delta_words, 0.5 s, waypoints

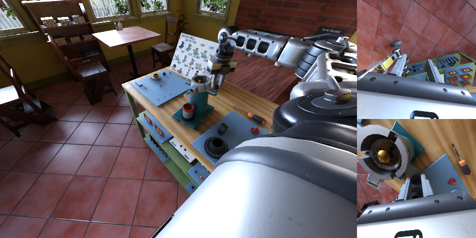R 184 348 547, 0 100 0, 97 0 22, 25. L -392 336 -2, 0 100 -1, -21 1 98, 52. Base. Head -42 47. Camera 1340, 0 73 68, 100 0 0

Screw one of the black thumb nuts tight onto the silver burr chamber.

R down 8 cw 11 close 10 L away 1 tipaway 0 B500500500 E503499
